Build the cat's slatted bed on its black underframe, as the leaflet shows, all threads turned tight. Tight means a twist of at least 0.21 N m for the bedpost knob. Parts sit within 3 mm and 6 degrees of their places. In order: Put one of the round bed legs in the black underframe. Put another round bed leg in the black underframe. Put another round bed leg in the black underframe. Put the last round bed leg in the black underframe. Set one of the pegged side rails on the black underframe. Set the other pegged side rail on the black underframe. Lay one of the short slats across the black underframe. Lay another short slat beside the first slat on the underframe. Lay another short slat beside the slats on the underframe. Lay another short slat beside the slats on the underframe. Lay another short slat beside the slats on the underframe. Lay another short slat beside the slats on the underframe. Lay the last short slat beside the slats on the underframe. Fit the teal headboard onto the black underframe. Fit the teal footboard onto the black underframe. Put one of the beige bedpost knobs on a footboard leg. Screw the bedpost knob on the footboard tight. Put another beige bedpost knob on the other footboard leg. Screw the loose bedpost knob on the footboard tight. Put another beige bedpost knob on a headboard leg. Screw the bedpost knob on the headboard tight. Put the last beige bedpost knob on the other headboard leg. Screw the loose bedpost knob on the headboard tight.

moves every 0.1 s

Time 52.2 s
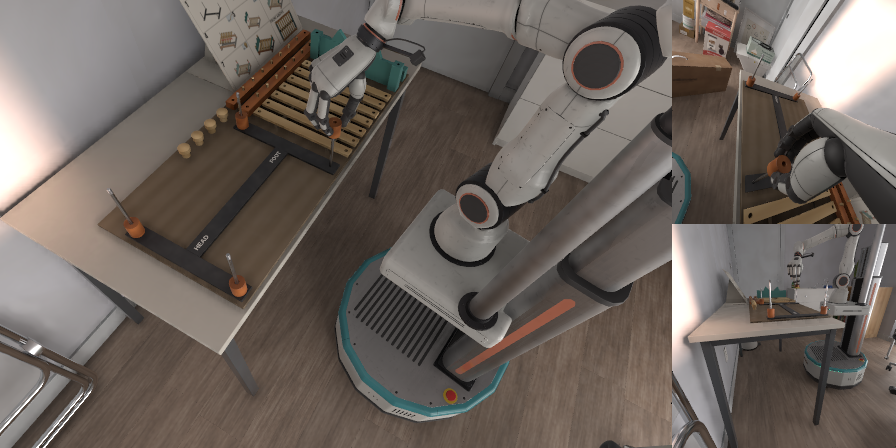C558 R513666425501600499412500452023t521544676i533588678m509588678r486561579l469559572e601574369

hold
R501504501
R501507502499500500500
R501508501
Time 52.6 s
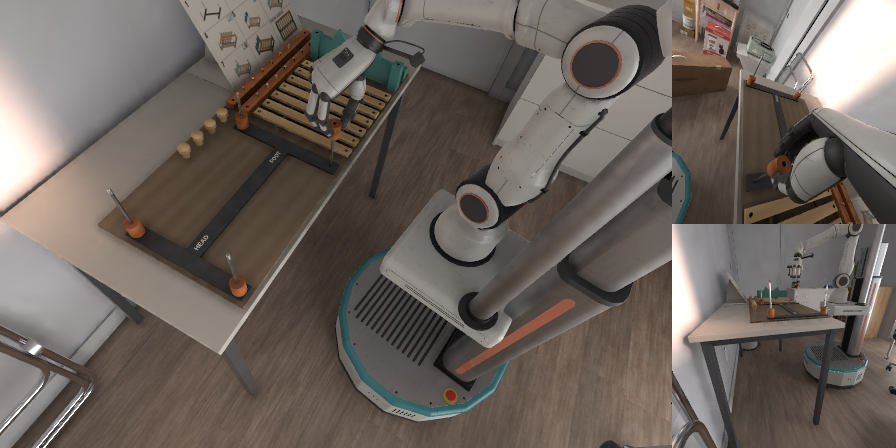C558 R513667425501600498412500452023t520544676i533588678m509588678r486561579l469559572e601574369

R500506500
R500504500
hold
hold
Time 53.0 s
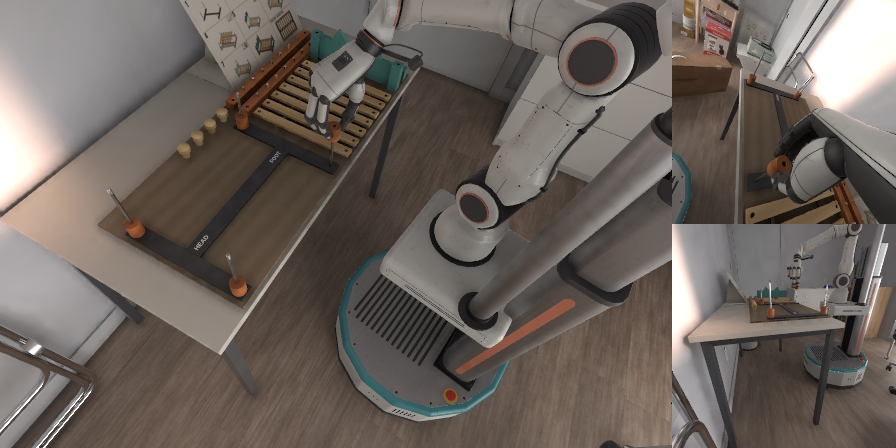C558 R513669425501600498412500452023t520544676i533588678m509588678r486561579l469559572e600573370

hold
hold
R501510500t502527491i498486496m500487495
R501521500499500500500t501522494i499489497m500489496
R500527501496500498500t501518495i499491497m500491497
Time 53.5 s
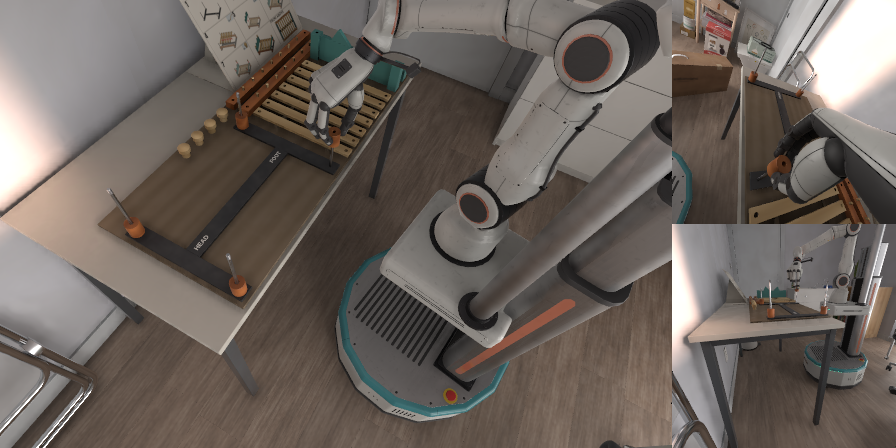C558 R513675425501600497412499452024t520543676i534587678m509589678r486561579l469559572e599573372

R499527502492500497500t501516496i498492498m500492497
R499527503490500495500t501514496i498493498m500493497
R499526503489500495500t501513496i499494498
R499528503491500496500t501512497m500494498
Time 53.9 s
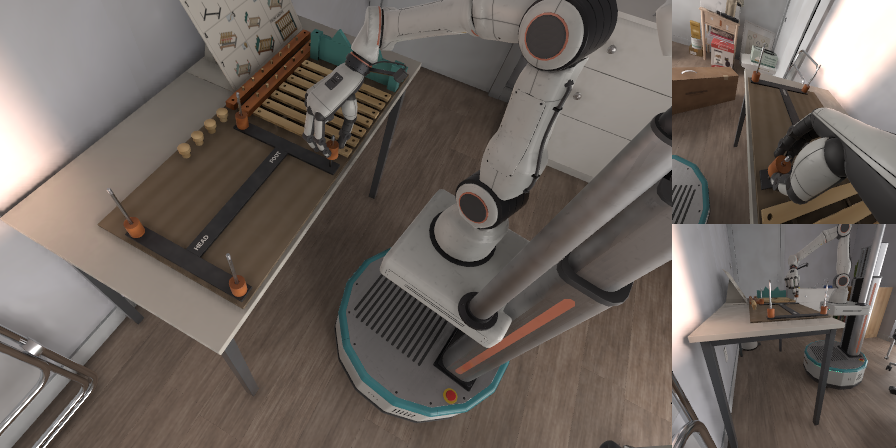C558 R513687426509598482412499452025t520542676i534587678m509589678r486561579l469559572e589574384

R500531502494500497500i499495498
R501526501t501512497
R501517500t501511498
R501507500
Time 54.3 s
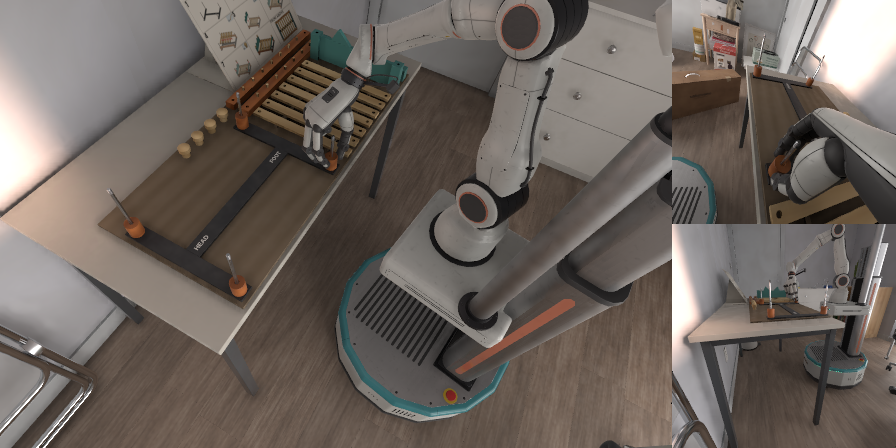C558 R513697426511597478412499452025t520542677i534588678m509589678r486561579l469559572e583576392

R501502500m500495499
Ri499495499
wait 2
R501500500t500505499i499497499m500497499
R501499500t500499500i500500499m500499500
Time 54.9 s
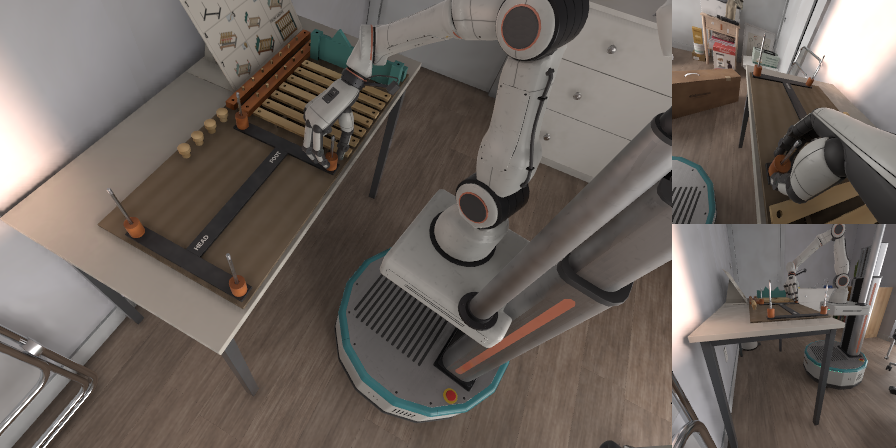C558 R513697426511597479412499452026t520542677i534588678m509589678r486561579l469559572e583576392

Ri500501500m500501500
Rt500499500i500502500m500502500
Rt500498500i500502500m500502500
Rt500497500i500503500m500503500
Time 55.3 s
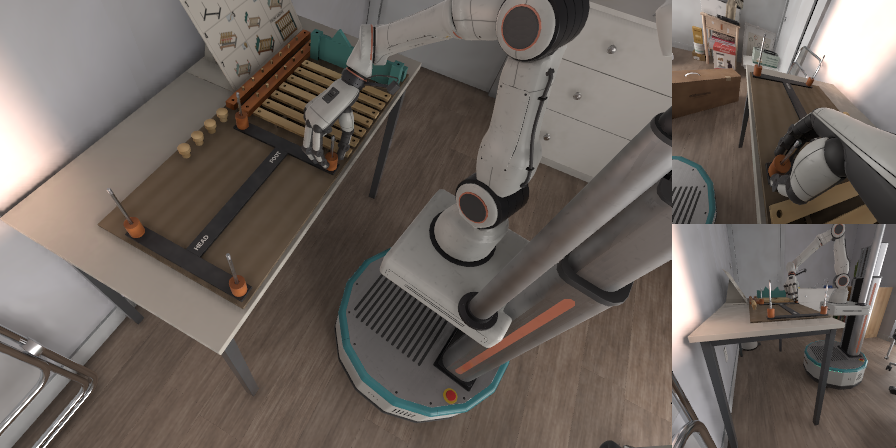C558 R513697426511597479412499452031t520540677i534591678m510592679r486561579l469559572e584576392

Rt500494500i500506500m500507500r500498505l501498504
Rt501496500m500506499l500498504
Rt501498500r500497509l501497508
Rt501503500i499500500m499498500r500497508l501497507
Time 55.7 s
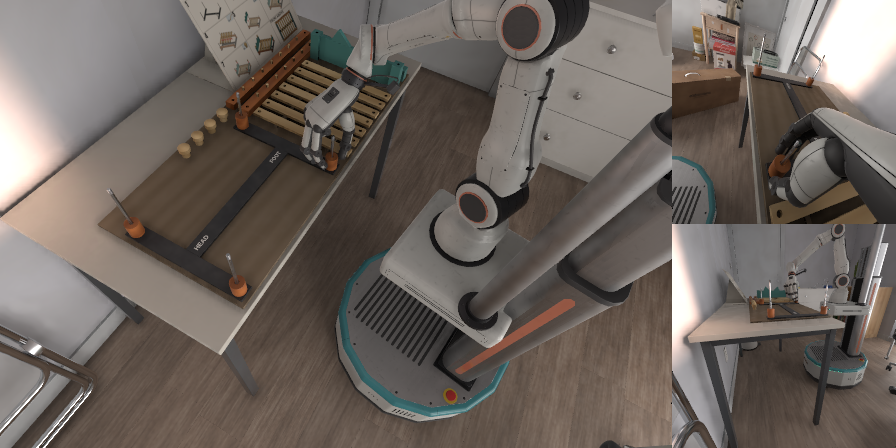C558 R513697426511597479412499452041t521535677i534596678m509598678r486558587l469556579e583576392

R499494503t501504500m499499500r500499508l501499507
R497486508500501500500t501507499i499497500m500498500r500500503l501500503
R493485518501504500500t500503500i500498500m500497500r500500503l500500502
R488491528502508500500t500502500i500499500m500498500r500500501l500500501
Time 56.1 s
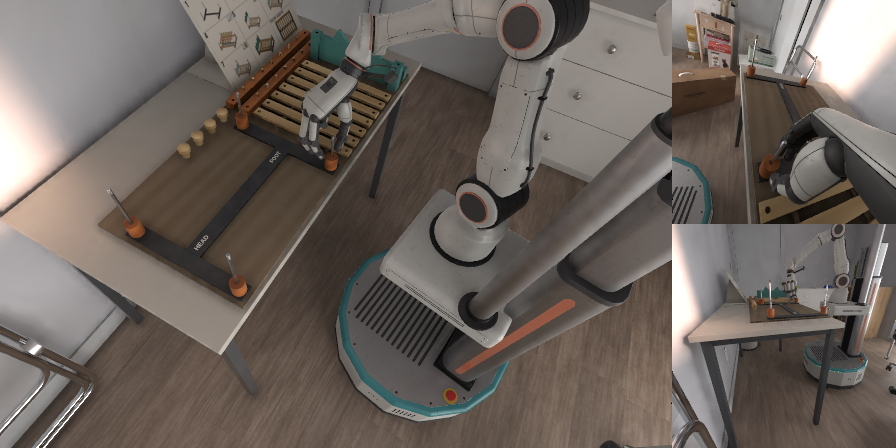C558 R510692431510597479410500456032t522541677i533594678m509594678r486557593l470555584e584576392

R484496538502511500500t500505499i500498499m500497499r500500499l500501499
R481497545503513500500t500501500i500499500m500499500r500501500l501500500
R480497548504513500500t499498500i500499500m500499500r500500501
R480497548504513500500
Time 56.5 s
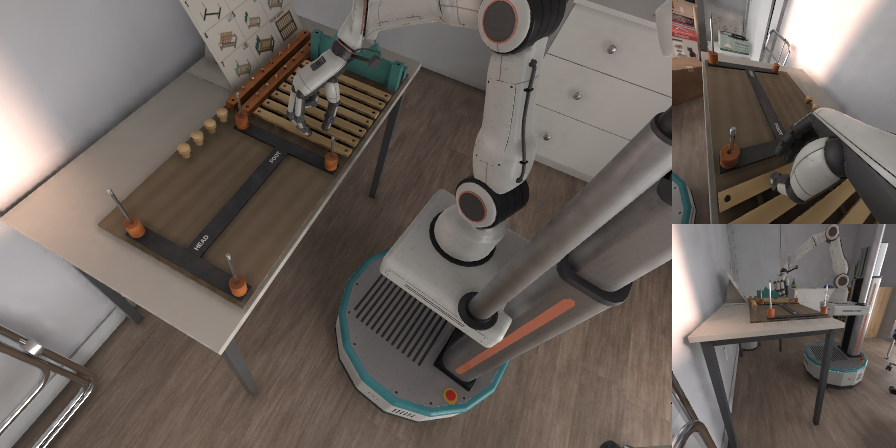C558 R501691450507598481404502473030t521542676i533593678m509593678r486557594l470555584e579579400

R480497548505514501500t500498500
R479498548505514501500
R480498546505513501500
R479497548505513500500
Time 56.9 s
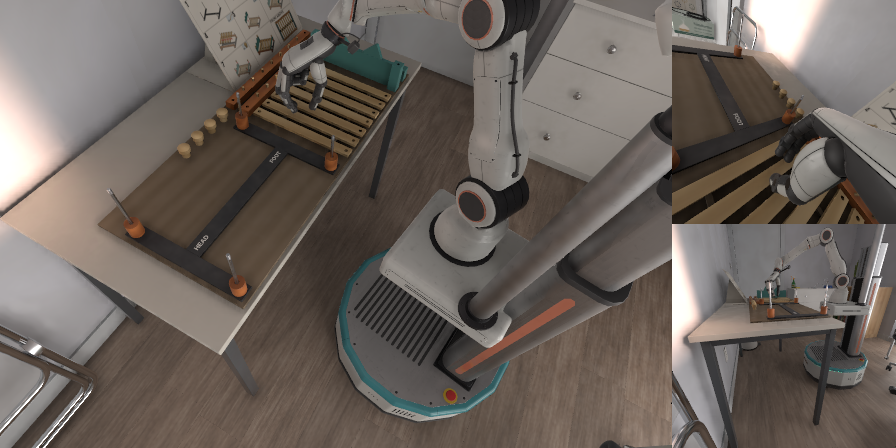C558 R491690471504599485400503493031t521541676i533593678m509593678r486557594l470555584e574584409

R479497548505514500500
R479497548505514501500
R479497547505513501500
R480497547505513501500
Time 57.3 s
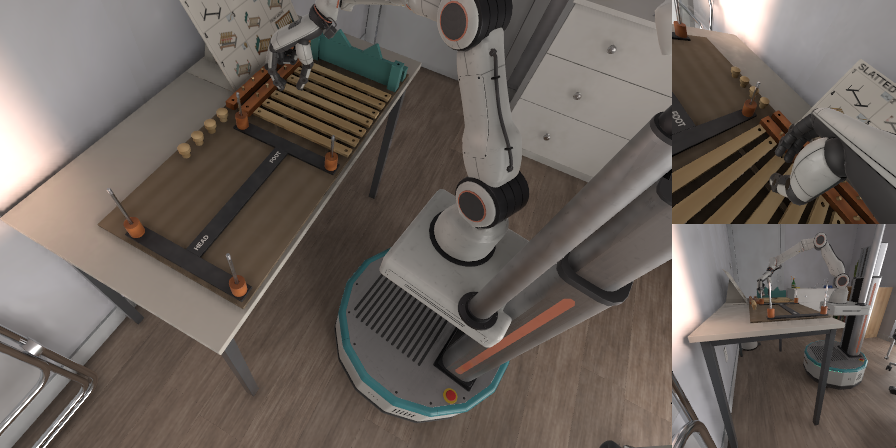C558 R481690492502599489401504513031t521541676i533593678m509593678r486557594l470555584e568590418

R479497547506514501500
R479497548506514501500
R479497547505513501500
R478498548505514500500
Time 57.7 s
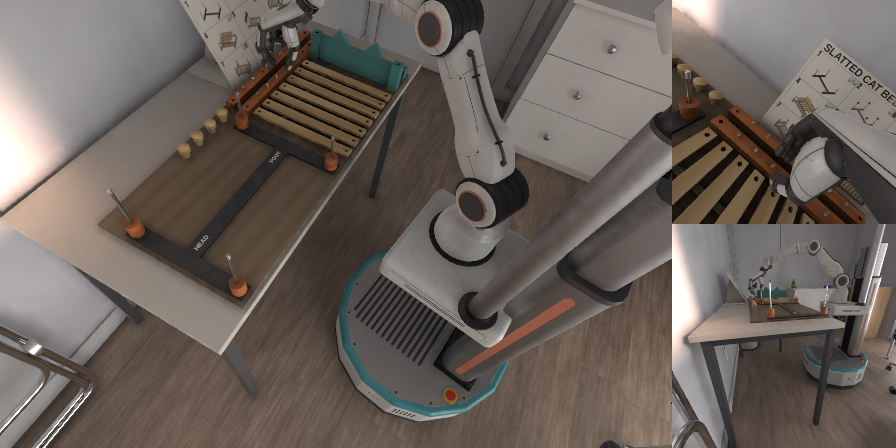C558 R471689513501600494406503533031t522541676i533593678m509593678r486557594l470555584e561600426

R480498543505513500500
R482497537505511501500
R487501528504508501500
R492508516503505501500
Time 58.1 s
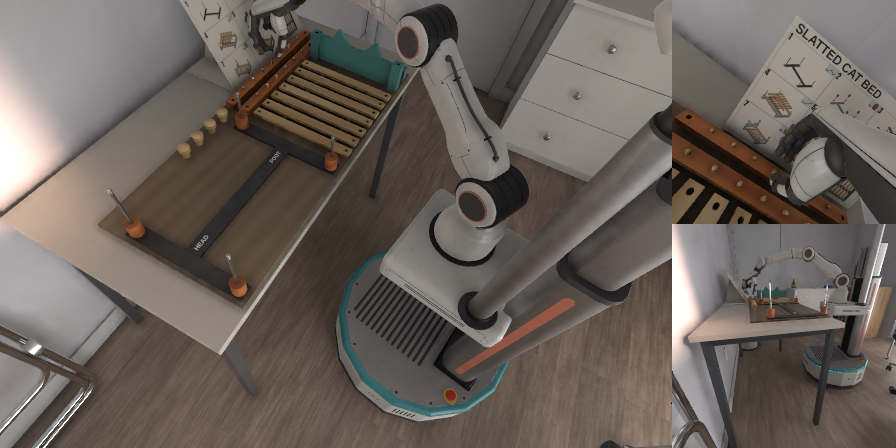C558 R463690528500600498412502547031t522541676i533593678m509593678r486557594l470555584e555611434

R496508507
R499503502
hold
hold
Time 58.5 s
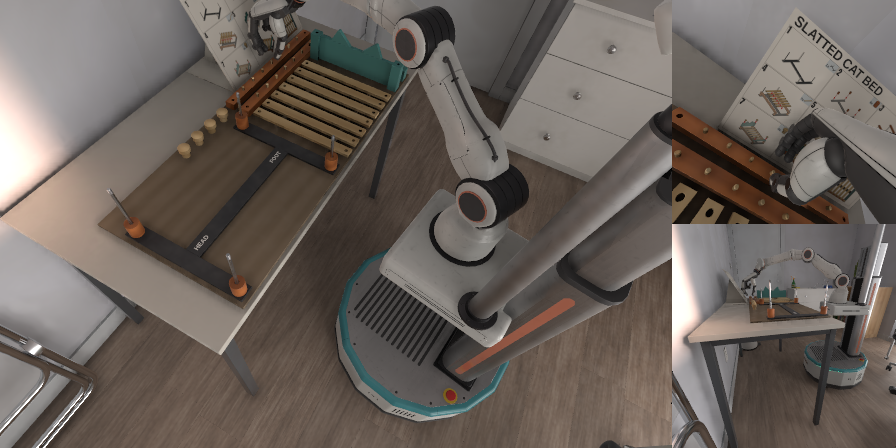C558 R463691529500600499412500548031t522541676i533593678m509593678r486557594l470555584e554613435

hold
hold
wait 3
R501507498
R502514497
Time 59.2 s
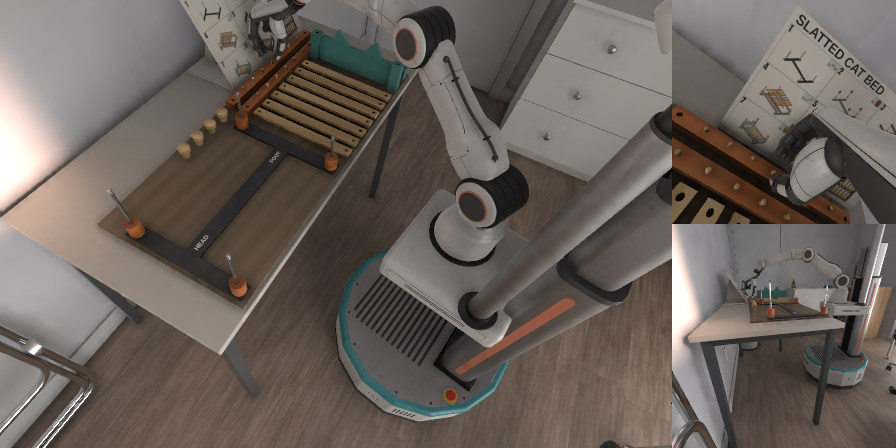C558 R463694529500600499412500548031t522541676i533593678m509593678r486557594l470555584e554613435

R502517498
R501512499
R500509499
R500506500
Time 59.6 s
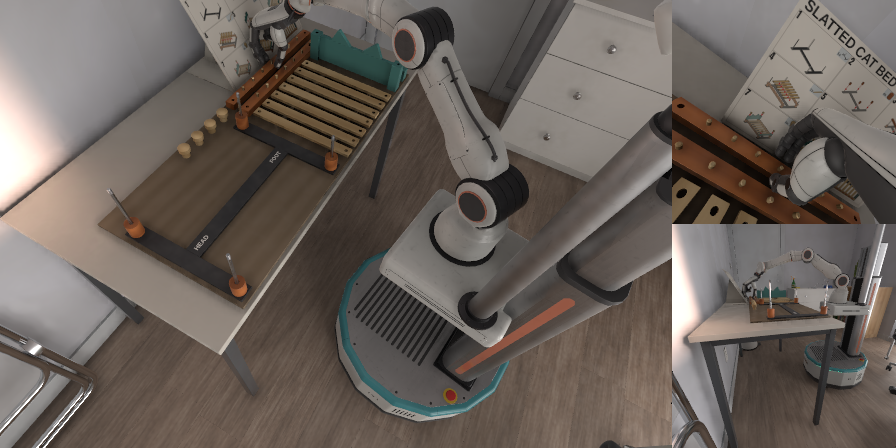C558 R463699528500600499412500547031t521540676i533593678m509592678r486557594l470555584e554614435

R500506500
R500506500i500498500m500498500
R500505499i500496500m500496500
Rm500496500
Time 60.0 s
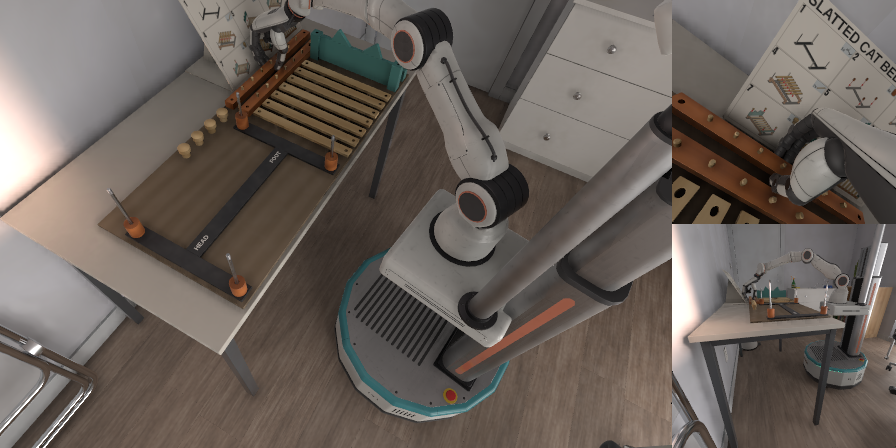C558 R463701529500600499412500547029t521540676i533590678m509590678r486557594l470555584e554615435

R500500499i500496500m500501500
Ri500496500
Ri500501500m500499500
Rt501514497i499496498m500493498r500500498l500501498
Rt502527492i498489496m499487495r500500496l500500496
Rt503534488i498484494m499484493r500500496l501500496
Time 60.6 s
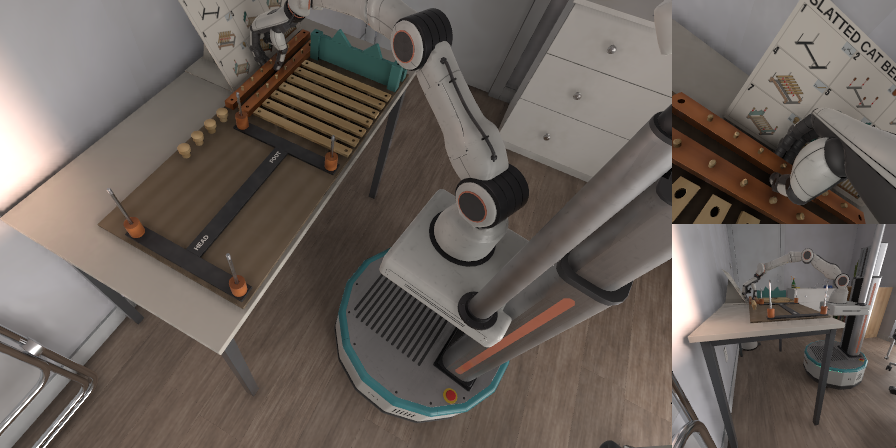C558 R463701528500600499412500547025t521542676i533588677m509588677r486557592l470556582e553615435

Ri498484495r500500496l501501496
Rr500500496l501501496
R501497499t503532489i498484495r500500496
R501488499m499484493r500501496l500501497
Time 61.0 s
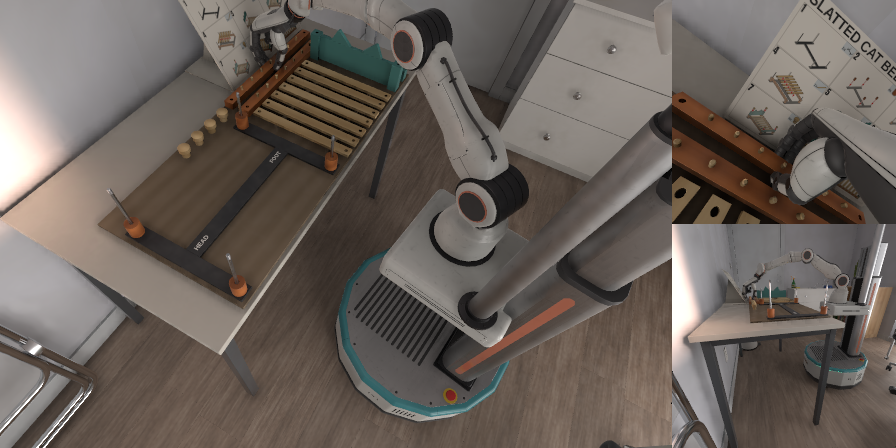C558 R463701528500600499412500547024t522543676i533588678m509588677r486557586l470556577e553615435

R500477497r500501496l500501497
R497464492
R494457484r499501497l500501497
R490458473
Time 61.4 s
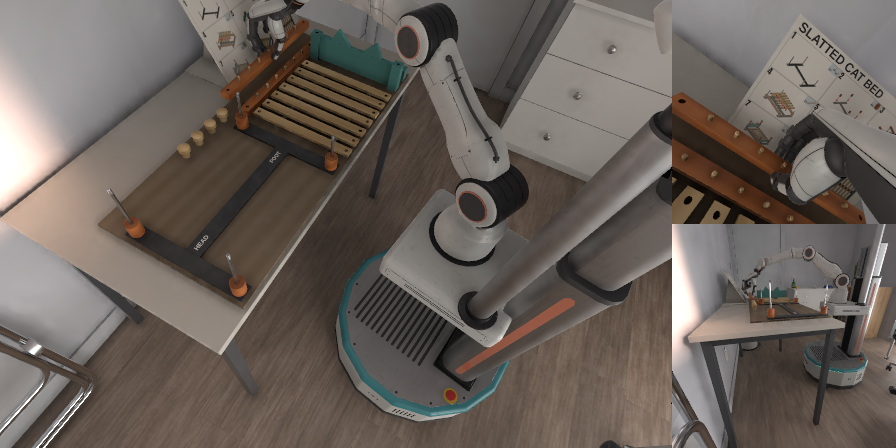C558 R461688525499600499412500548024t521543676i533588678m508588677r486558582l470558574e555609432

R487465464r499502498l500501498
R485476457
R483482453
R482485452r500502499l500501500
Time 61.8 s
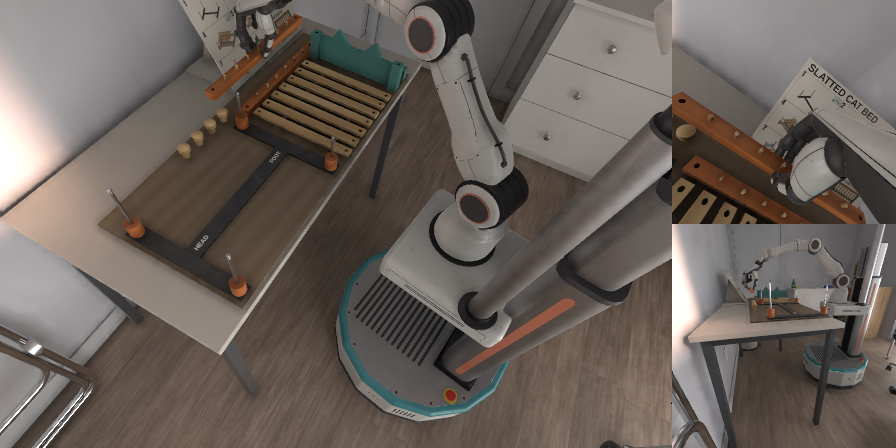C558 R456677508499600500412500548024t521543676i533588678m508588677r486559580l469559572e556598420

R482485452
R483485452
R483486452
R483486452
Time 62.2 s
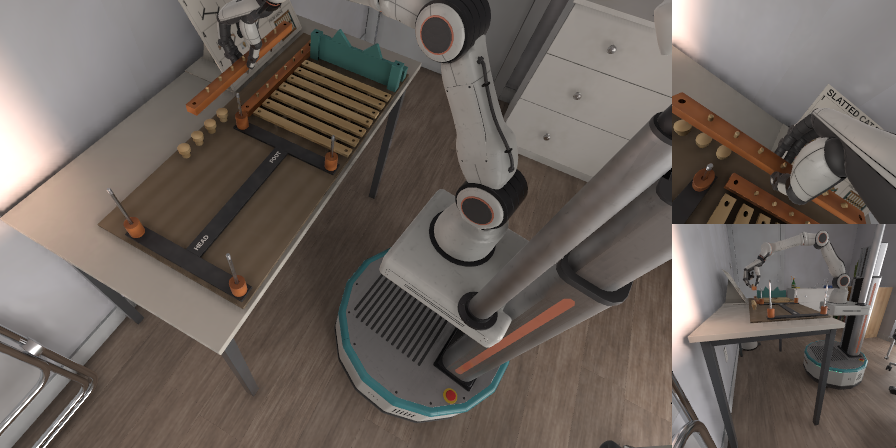C558 R448671487499600500412500548024t521543676i533588678m508588677r486561580l469560572e558590408

R483485453
R483485452
R483485452
R483486452
